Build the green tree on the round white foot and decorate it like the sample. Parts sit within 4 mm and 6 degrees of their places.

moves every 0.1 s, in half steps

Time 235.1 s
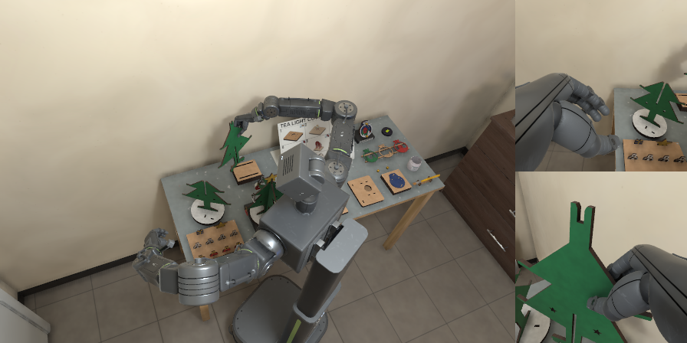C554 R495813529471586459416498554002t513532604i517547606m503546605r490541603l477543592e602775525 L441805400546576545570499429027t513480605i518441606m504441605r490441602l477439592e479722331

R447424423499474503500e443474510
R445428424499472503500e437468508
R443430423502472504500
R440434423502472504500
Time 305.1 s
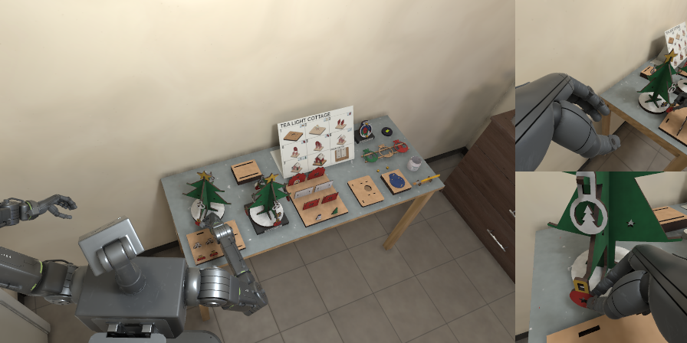C554 R461885460436576513527506596000t513532605i514544606m506537557r492535551l482534546e515847363 L353805424564576494491499400027t513480605i518441606m504441605r490441602l477439592e325722349

hold
hold
hold
R504502507500496500500
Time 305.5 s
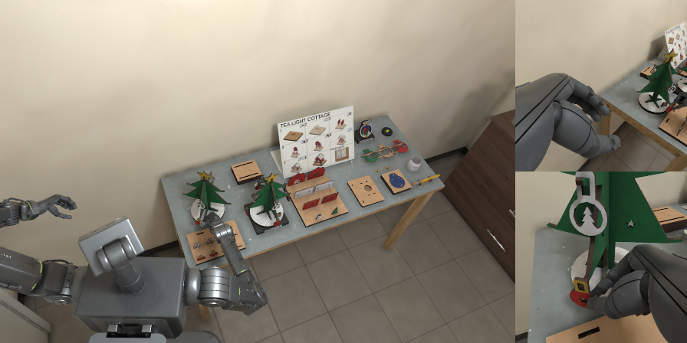C554 R461885460436576513527506596000t513532605i514544606m506537557r492535551l482534546e515847363 L353805424564576494491499400027t513480605i518441606m504441605r490441602l477439592e325722349

R504504513500494500500
R506506517500494500500
R506506513
hold
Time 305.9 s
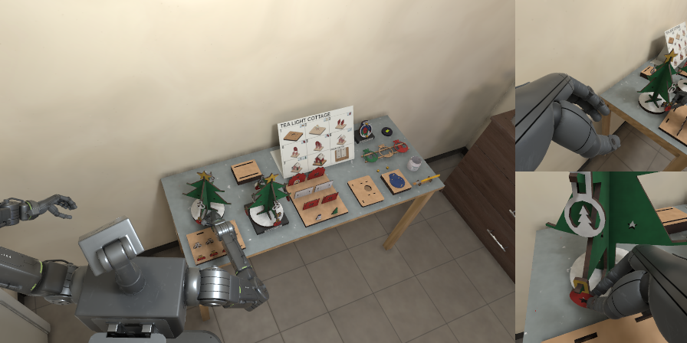C554 R462887463435576511524506597000t513532605i514544606m506537557r492535551l482534546e515846367 L353805424564576494491499400027t513480605i518441606m504441605r490441602l477439592e325722349

R503502501t501505498i501495498
Rt500502500i500498500
Rt500499500i500501500
Rt500499500i500501500
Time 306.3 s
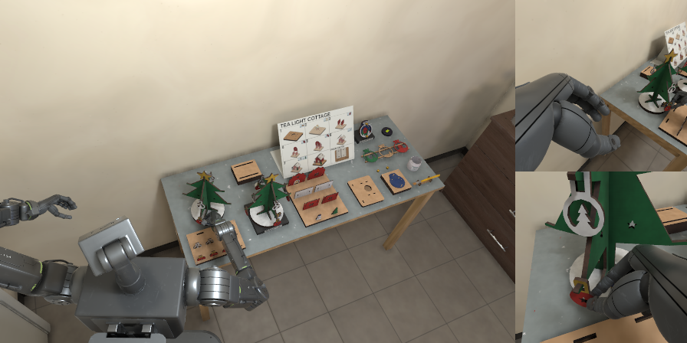C554 R462887463435576511524506597000t513531605i514546606m506537557r492535551l482534546e515845367 L353805423564576494491499400027t513480605i518441606m504441605r490441602l477439592e325722349

Rt500498500i500502500
Rt500497500i500502500
Rt500495500i499506500m500500501r500500501l500500501
Rt500494500i499508500m500500503r500499502l500499502
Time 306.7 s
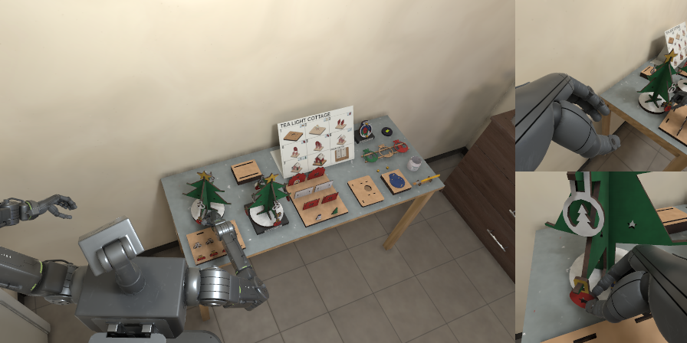C554 R462887463435576511524506597004t512527605i513549606m506537557r492535551l482534546e515845367 L353805424564576494491499400027t513480605i518441606m504441605r490441602l477439592e325722349

Rt500497500i499506500m500500502r500499503
Rm500500502l501499502
Rm499500502r500500502
Rr500500502l500500501
Rm500500502l500500501
Rl500500501
hold
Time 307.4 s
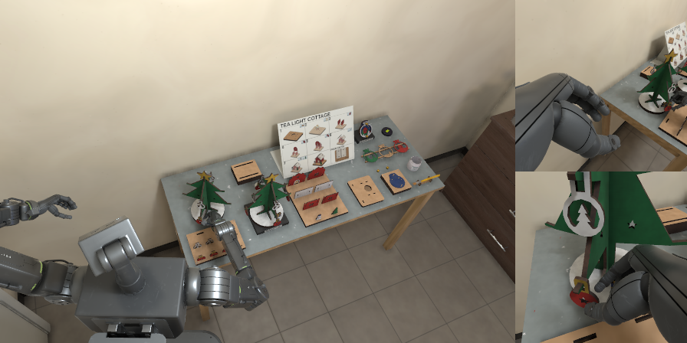C554 R462887463435576511524506597008t512525605i513554606m506537562r492534555l482533550e515845367 L353805424564576494491499400027t513480605i518441606m504441605r490441602l477439592e325722349

Rm500500501
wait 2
R516482497
R532462493
R551438486502496499500
R565420479502492499500
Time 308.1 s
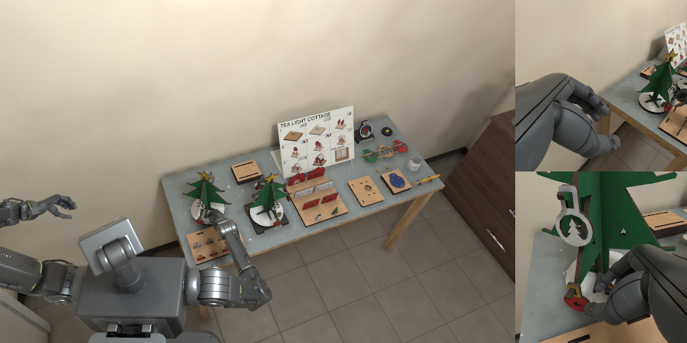C554 R466882462436576511524506597008t512525605i513554606m506537562r492534555l482533550e520844366 L353805424564576494491499400027t513480605i518441606m504441605r490441602l477439592e325722349

R570404470502488499500
R570396461502488499500
R569392455502488499500
R567390450502488499500
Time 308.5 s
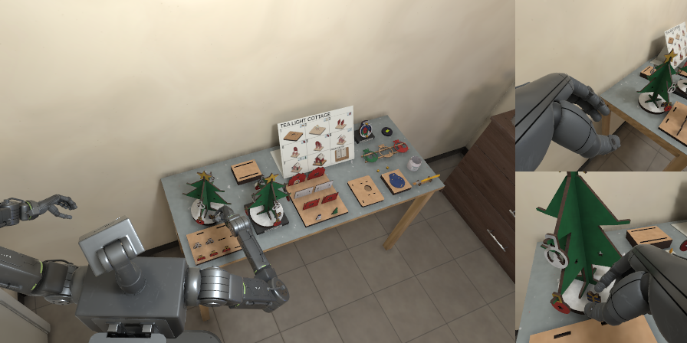C554 R477866457436576509518504598008t512525605i513554606m505537562r492534555l482533550e534835362 L353805424564576494491499400027t513480605i518441606m504441605r490441602l477439592e325722349

R565390446500488500500
R562388445501488502500
R560390442501488502500e585382461
R560390440503488501500e580366459
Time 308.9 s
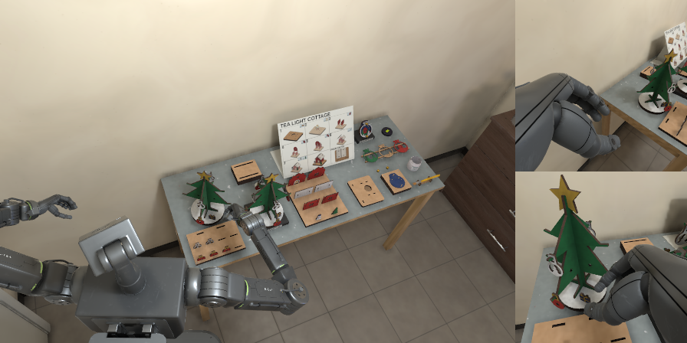C554 R488848448435576505512504599008t512525605i513554606m505537562r492534555l482533550e548819356 L353805424564576494491499400027t513480605i518441606m504441605r490441602l477439592e325722350

R559390438502488499500e572354451
R554388438502488499500e551380444
R551388440500488500500e521442438
R548388439500486500500
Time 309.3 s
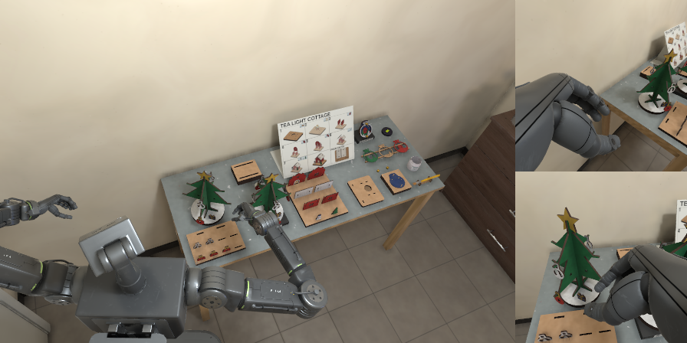C554 R497831439436577502507502600008t512525605i513554606m505537562r492534555l482533550e557800347 L353805423564576494491499400027t513480605i518441606m504441605r490441602l477439592e325722350

R552388437503486501500
R554392433503486501500
R553398436503482501500
R547410441502480499500e497506479
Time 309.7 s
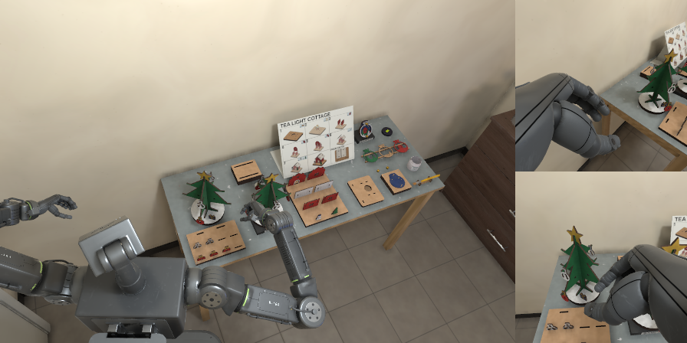C554 R505813429436576498499501600008t512525605i513554606m505537562r492534555l482533550e555806338 L353805424564576494491499400027t513480605i518441606m504441605r490441602l477439592e325722350

R533436459502482499500e502494490
Re504492494
hold
hold
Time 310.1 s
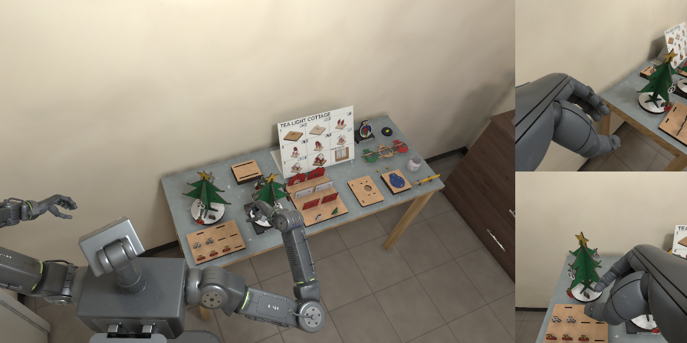C554 R509805424436577494491500600008t512525605i513554606m505537562r492534555l482533550e555805337 L353805424564576494491499400027t513480605i518441606m504441605r490441602l477439592e325722350

R501498497500500500500
hold
B500498499
B502491496
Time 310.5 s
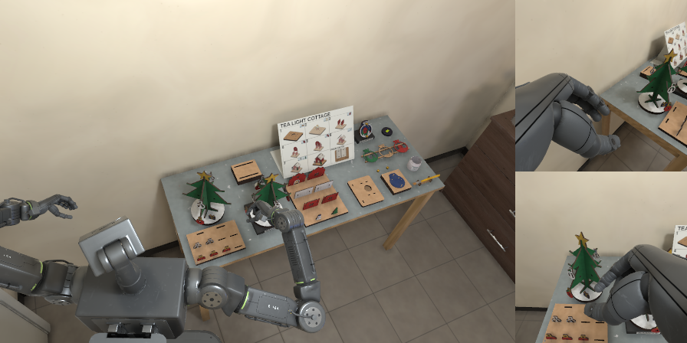C554 R510805423436577494492500600008t512525605i513554606m505537562r492534555l482533550e555805337 L353805424564576494491499400027t513480605i518441606m504441605r490441602l477439592e325722350

B504480491
B506470486
B507461482
B508453478
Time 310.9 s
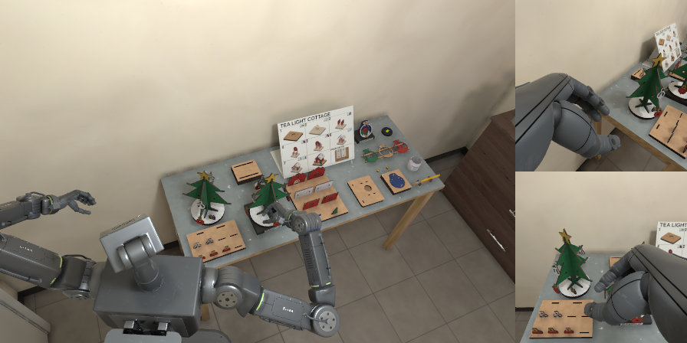C554 R528805422436577497496500600008t512525605i513554606m505537562r492534555l482533550e567805334 L372805430564576491486499401027t513480605i518441606m504441605r490441602l477439592e338722356

B509446475
B510442473
B511439472
B511437471
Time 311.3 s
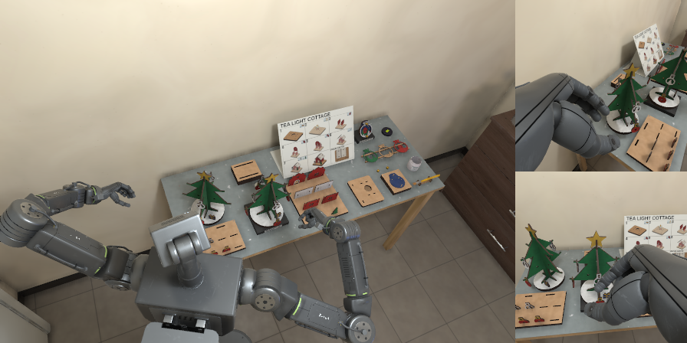C554 R561805418436577503504500600008t512525605i513554606m505537562r492534555l482533550e592805328 L406805438563576486478499402027t513480605i518441606m504441605r490441602l477439592e365722367

B510438471
B510441473
B510445475
R494496496 B509450477
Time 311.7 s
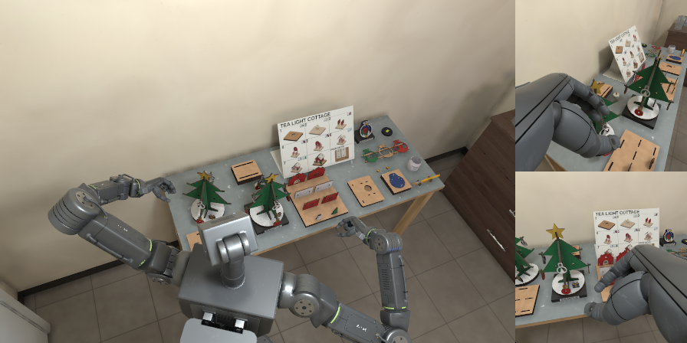C554 R594805411436577508512500599008t512525605i513554606m505537562r492534555l482533550e617805318 L441805444561577481471499404027t513480605i518441606m504441605r490441602l477439592e394722376

B507458480
B506466484
B504476489
B503486494
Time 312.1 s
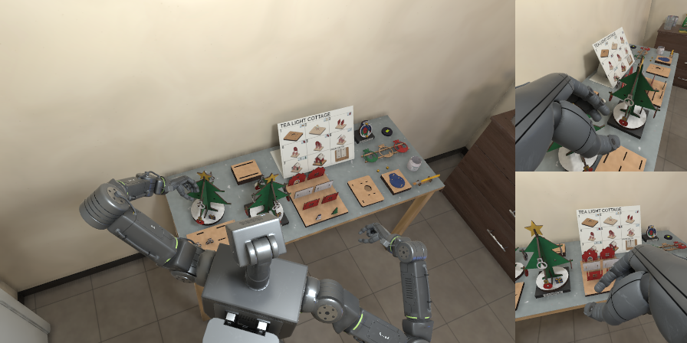C554 R611805406437577510517500599008t512525605i513554606m505537562r492534555l482533550e632805312 L459805445560577478467499406027t513480605i518441606m504441605r490441602l477439592e412722381

B503495499
B509497505
B519495513
B531490521
